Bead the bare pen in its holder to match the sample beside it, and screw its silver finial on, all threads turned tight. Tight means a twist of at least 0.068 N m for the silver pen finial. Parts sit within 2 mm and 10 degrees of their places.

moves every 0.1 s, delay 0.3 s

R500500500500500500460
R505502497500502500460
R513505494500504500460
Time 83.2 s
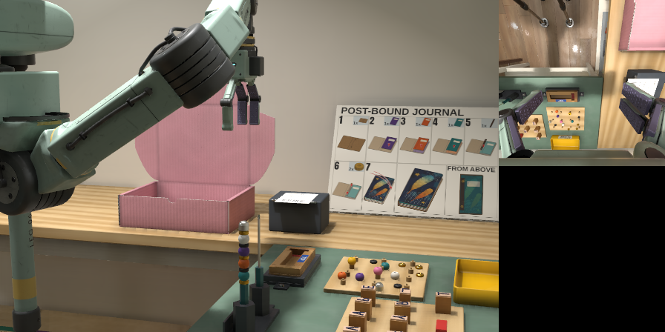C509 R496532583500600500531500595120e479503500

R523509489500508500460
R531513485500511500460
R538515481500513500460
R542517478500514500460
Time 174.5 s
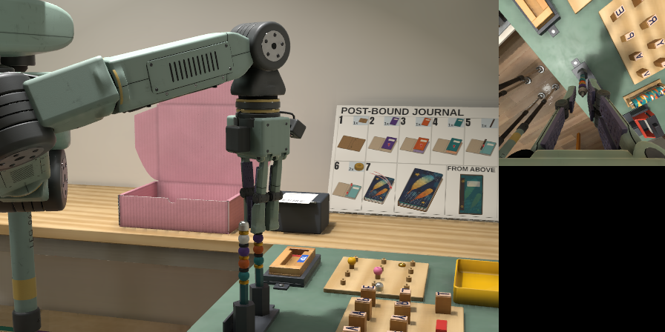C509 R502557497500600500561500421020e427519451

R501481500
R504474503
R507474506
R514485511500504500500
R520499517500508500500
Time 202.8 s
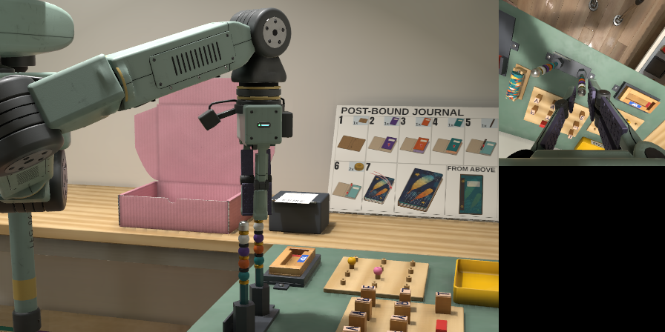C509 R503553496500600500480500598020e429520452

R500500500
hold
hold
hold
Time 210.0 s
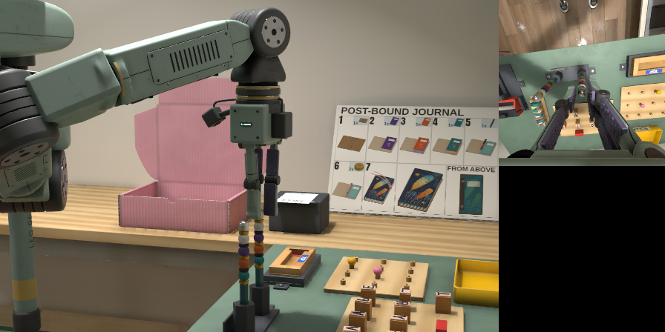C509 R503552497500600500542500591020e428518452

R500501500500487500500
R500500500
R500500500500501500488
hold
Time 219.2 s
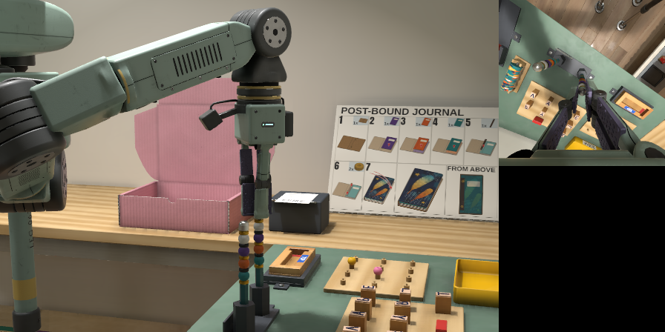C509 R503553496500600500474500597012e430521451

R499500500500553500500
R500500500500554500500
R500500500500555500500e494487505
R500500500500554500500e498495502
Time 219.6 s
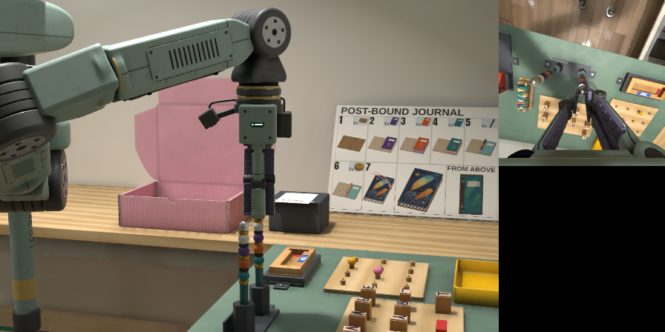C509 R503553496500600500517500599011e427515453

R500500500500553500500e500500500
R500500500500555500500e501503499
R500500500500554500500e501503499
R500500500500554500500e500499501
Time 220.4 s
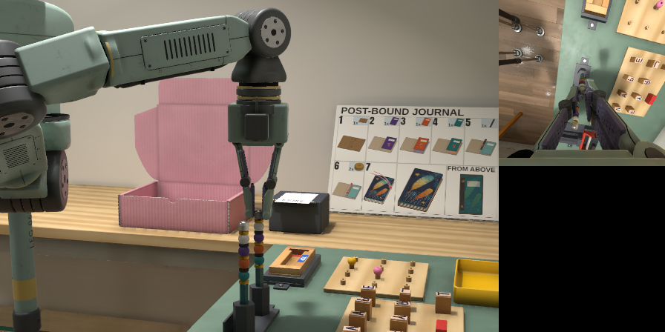C509 R503553497500600500599500489011e424510455

R500500500500555500500e500498501
R500500500500554500500e501501500
R500500500500555500500e502503499
R500500500500554501500e501500500
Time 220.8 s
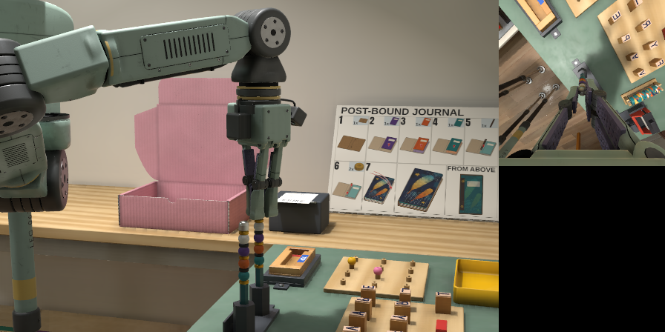C509 R503553497500600500553500415011e424509455

R500500500500555501500e502501500
R500500500499555500500e500498501
R500500500499555500500e500499501
R500500499500554500500e500499501
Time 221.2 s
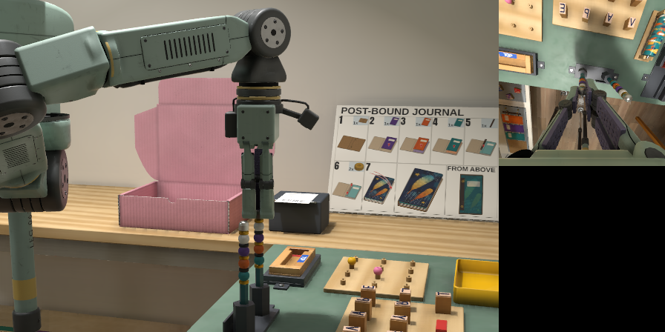C509 R503553497500600501475501403011e424510455

R500500499500554500500e499498501
R500500500500555501500e501500500
R499500500500555501500e500498501
R500500500500555500500e500499500
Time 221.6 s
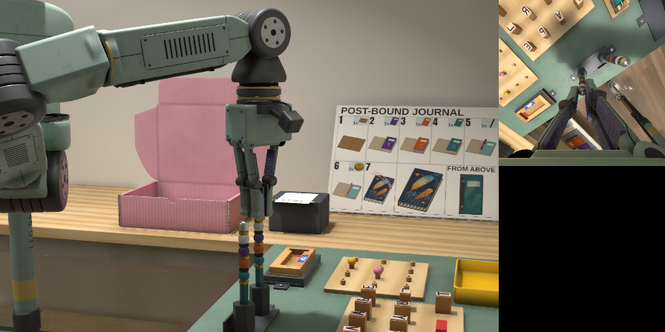C509 R503553497500600500413500451011e424510455

R499500500500555500500e496492503
R500500500500542500500
R500500500500521500500
hold
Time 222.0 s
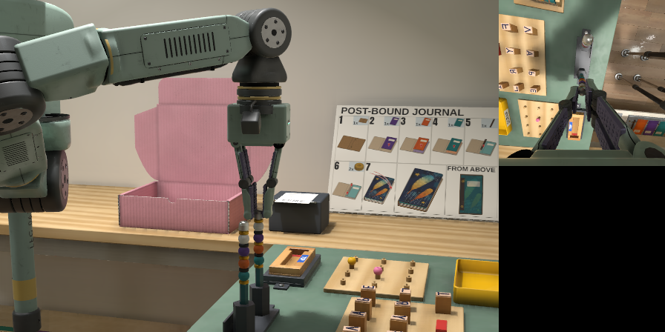C509 R503553497500600500404500529011e424509455

hold
hold
hold
hold
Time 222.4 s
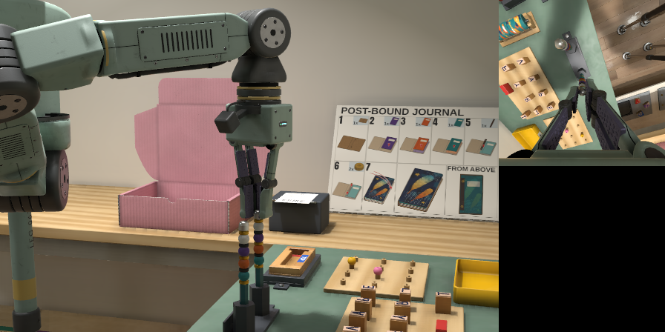C509 R503553497500600500423500563011e423505457

hold
hold
R500501500500500500510
R500501500500500500508
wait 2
R500499500500488500500
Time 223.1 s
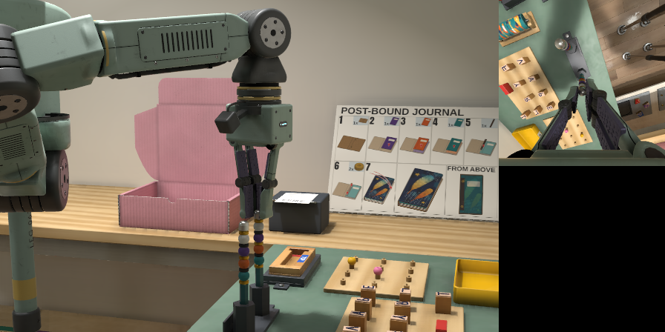C509 R503553497500600500422500563012e423505457

R500499500500466500500
R500500500500450500500e512526490
R500501500500445500500
R500501500500446500500
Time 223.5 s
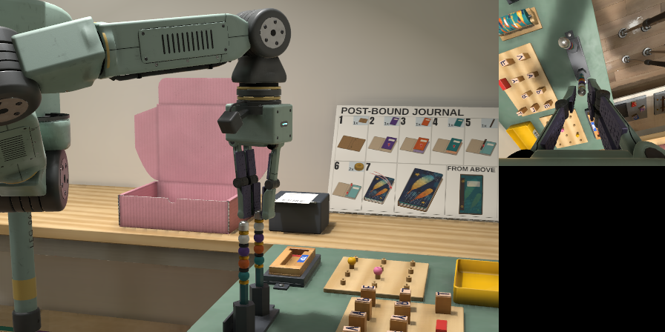C509 R503553497500600500415500552020e423506456

R500500500500445500500e507512497
R500500501500444500500e505506499
R500500501500445500500e501499500
R500500500500445500500e501498501
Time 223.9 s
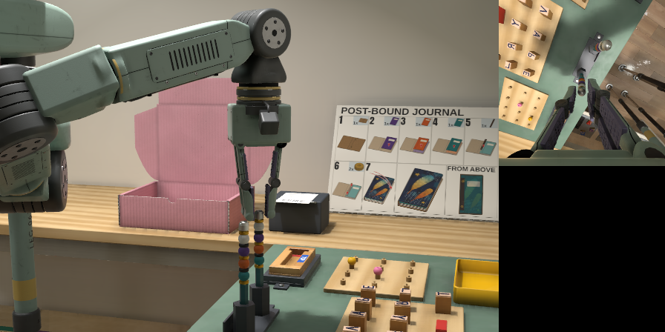C509 R503553497500600500403500475020e428517452

R500500499500444500500e500500500
R500500500500444500500e499498501
R500500500500445500500e501503499
R499500500500445500500e500502499
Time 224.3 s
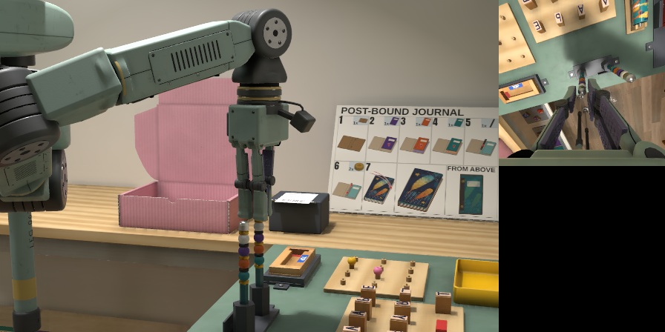C509 R503553497500600500444500417020e429518452

R500500500500445500500e500502499
R500500500500446500500e498498500
R500500500500444500500e499499500
R500500500500444500500e500500500
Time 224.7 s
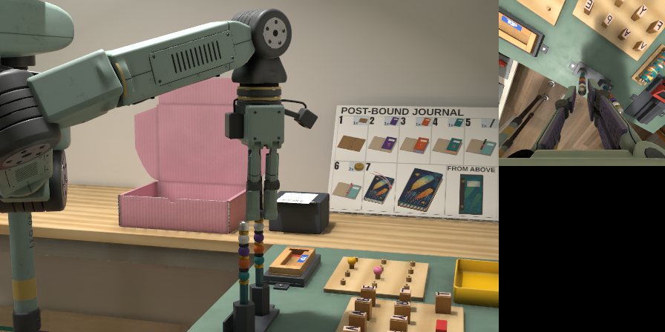C509 R503553497500600500532500405020e429518452

R500501500500446500500e498499500
R500500500500445500500e500500500
R499500499500445500500e499499500
R500500500500444500500e499499500
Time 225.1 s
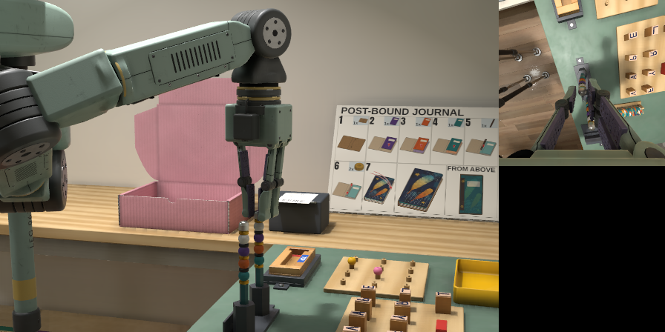C509 R503553497500600500591500459020e429518452

R500500500500445500500e500500500
R500500500500445500500e499498501
R500500499500445500500e501503499
R500500499500445500500e502502500
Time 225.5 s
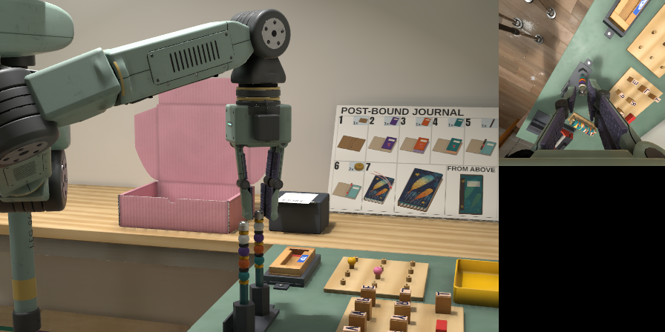C509 R503553497500600500592500539020e428518452

R501500500500445500500e502502500
R500500500500457500500e502500501
R500500500500479500500
hold
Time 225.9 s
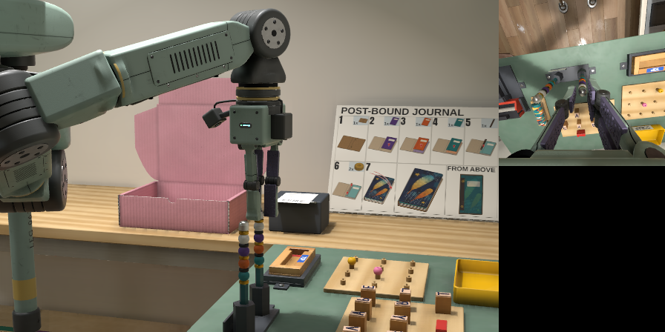C509 R503553496500600500535500594020e428518452

hold
R500500500500501500488
hold
hold
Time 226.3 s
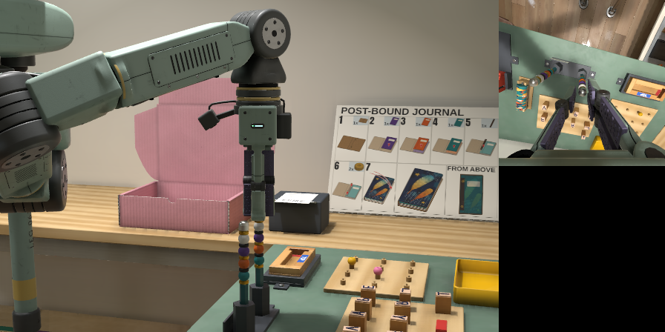C509 R503553496500600500506500600020e429519452

hold
hold
hold
R500500500500500500495
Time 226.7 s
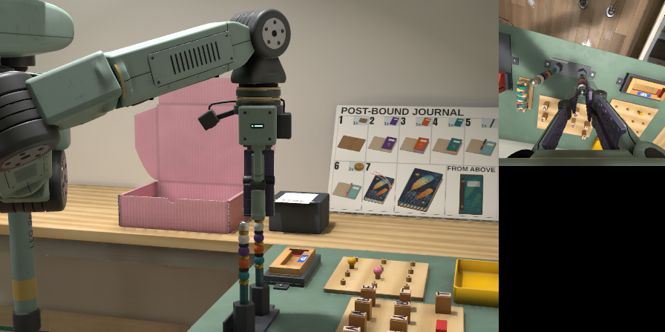C509 R503553496500600500507500600013e429519452

hold
R500500500500511500500
R500500500500531500500e493483505
R500500500500547500500
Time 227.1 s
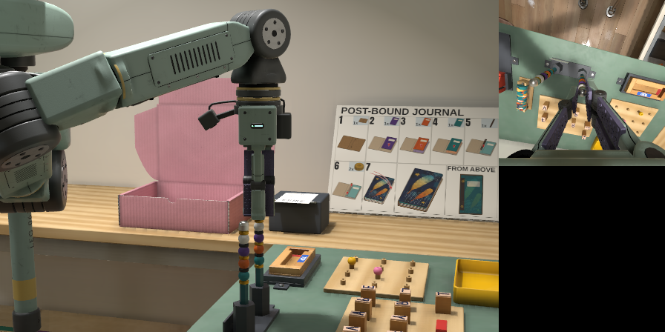C509 R503553496500600500507500600012e429519452

R500500501500552500500
R500500500500552500500e494487505
R500500500500551500500e497494503
R499500500500552500500e499500500
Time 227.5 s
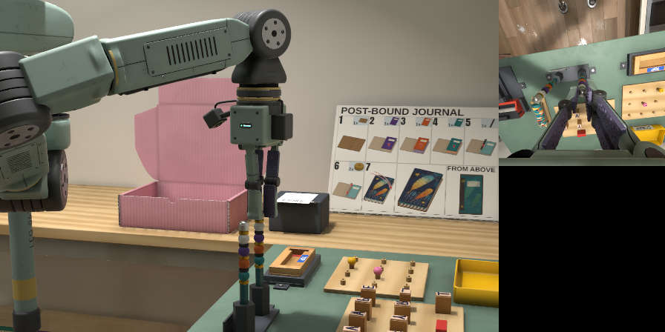C509 R503553497500600500545500589012e426513454

R499500500500552500500e500501499
R500500500500552500500e500499500
R500500500500551500500e501501500
R500500500500552500500e500499501
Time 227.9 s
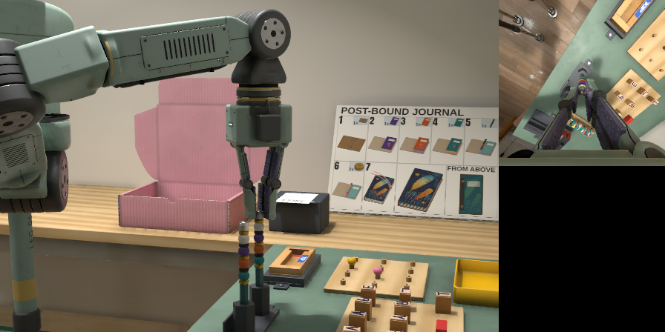C509 R503553497500600500597500523012e424509455

R500500500500552500500e501501500
R500500500500552500500e501501500
R500500501500552500500e500500500
R500500501500553500500e501501499
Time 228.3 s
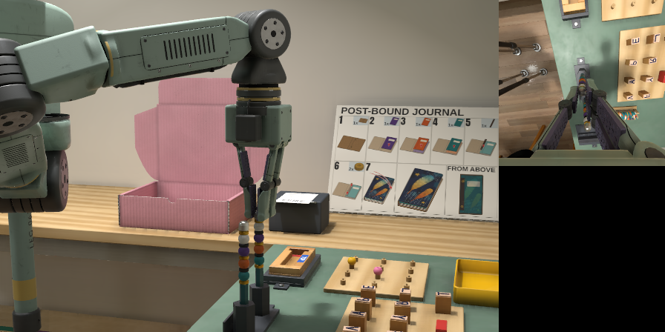C509 R503553497500600500591500458012e424509455

R500500500500552500500e500499500
R500500500500539500500e500500500
R500500500500519500500
hold
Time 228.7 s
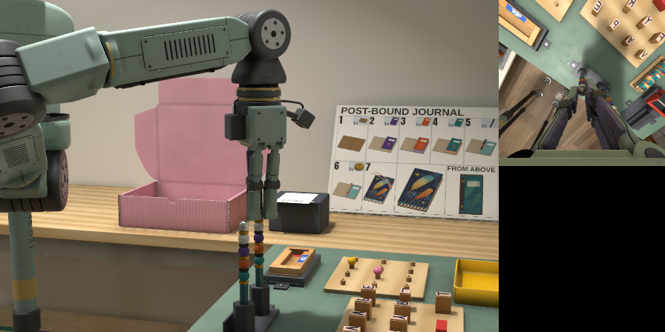C509 R503553497500600500526500403012e425510455

hold
R500500500500512500500
R500500500500523500500e500498501
R500500500500528500500e502504499
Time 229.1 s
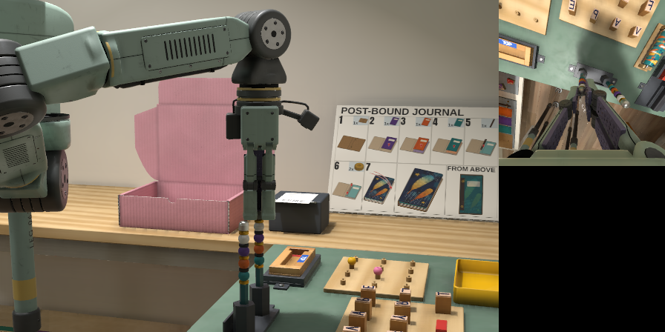C509 R503553497500600500500500400011e424510455

R500500500500528500500e501501500
R500500500500528500500e502503499
R500500500500528500500e502502499
R500500500500528500500
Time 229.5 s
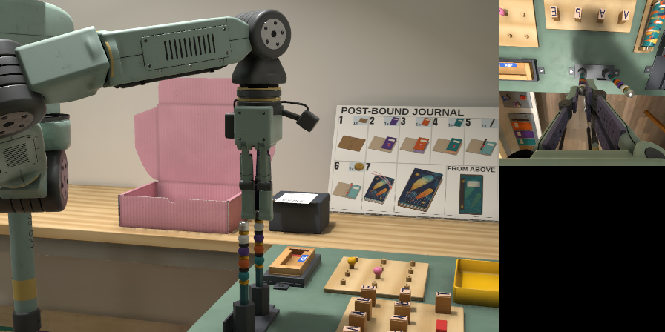C509 R503553497500600500473500404011e424510455

R499500500500528501500e499497501
R499500500500527501500e502504499
R500500500500528500500
R500500500500528500500e498496502
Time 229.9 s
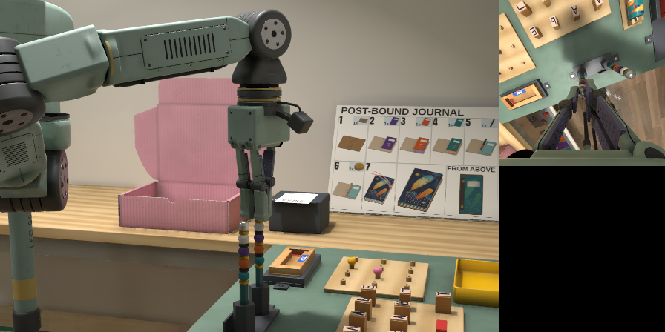C509 R503553497500600500432500427011e424509455

R500500500500526500500e502504498
R500500500500517500500
hold
hold
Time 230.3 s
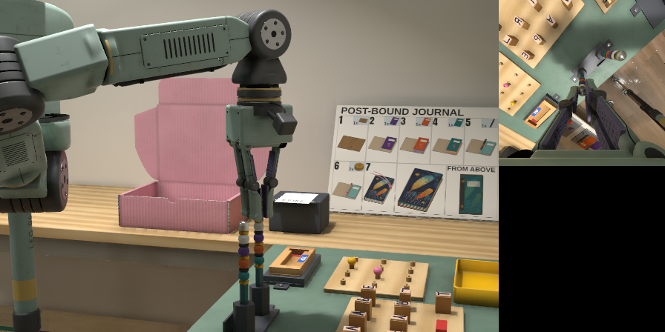C509 R503553497500600500409500460012e424509455

R499500500500500501510
hold
R500500500
Re501503499
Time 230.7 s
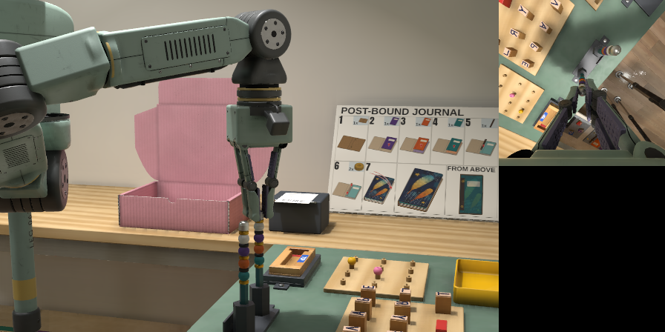C509 R503553497500600500405500469012e425510455

R500498500
R500491500
R500482500
R500472500
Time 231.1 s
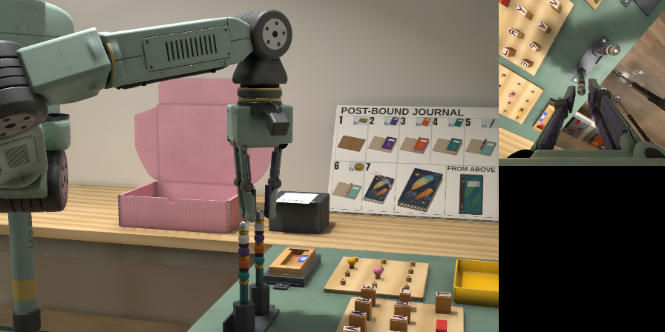C509 R503553497500600500405500469022e425510455

R500465500500500500538
R501465500
R501468500
R500477500
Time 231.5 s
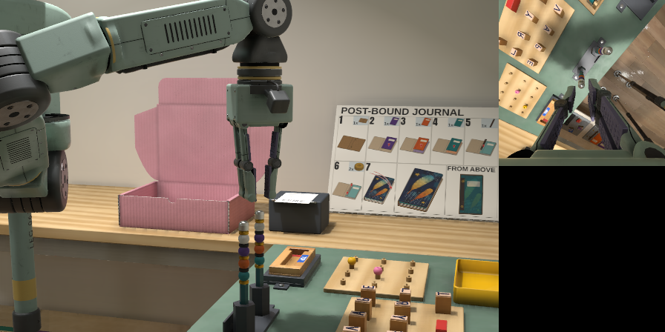C509 R503546497500600500405500469022e425507456

R500485500
R500493500
hold
hold
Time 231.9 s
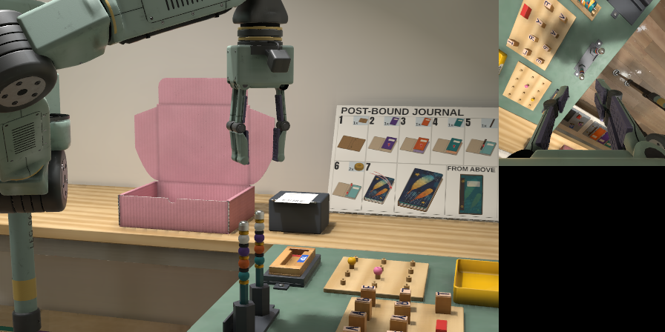C509 R503532497500600500405500469050e426501460

hold
hold
hold
hold
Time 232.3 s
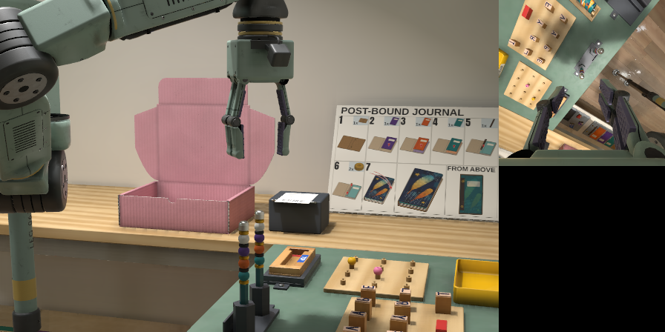C509 R503530497500600500405500469060e426501461

hold
hold
hold
hold
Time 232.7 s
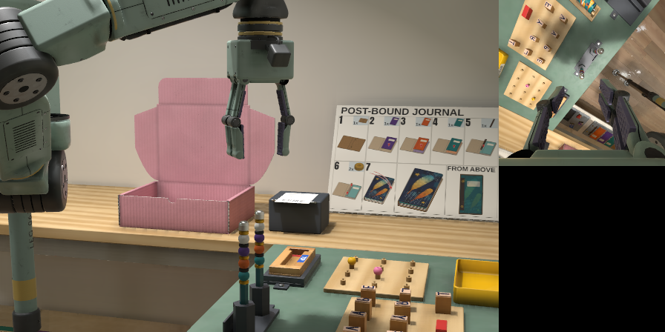C509 R503531497500600500405500469060e426501461

hold
hold
hold
hold
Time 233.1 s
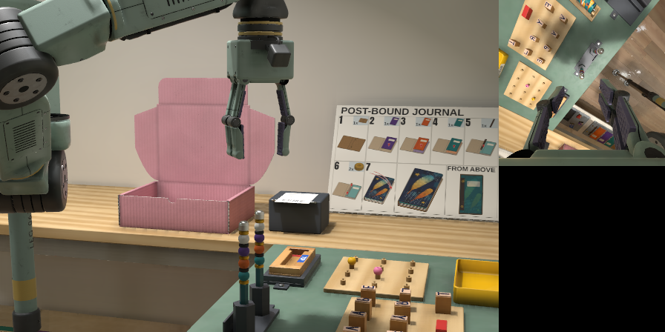C509 R503531497500600500405500469060e426501461

done
